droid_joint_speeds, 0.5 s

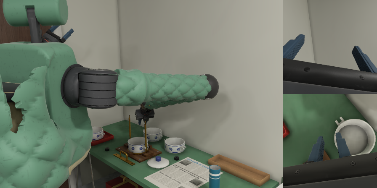R joints 81 30 -107 92 -123 36 38, 883 14 123, 45 41 -79, 68 -74 0, 28. L joints 25 29 16 134 57 -31 156, 655 376 732, 71 -36 60, -20 -93 -32, 110. Torso joints 834. Camera -752 -838 819, 85 45 -27, 45 -89 -3

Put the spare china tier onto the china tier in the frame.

[-0.03, 0.06, 0.01, 0.05, -0.06, 0.00, 0.02, 0.75, 0.00, 0.00, 0.00, 0.00, 0.01, 0.01, 0.00, 0.00, 0.000]
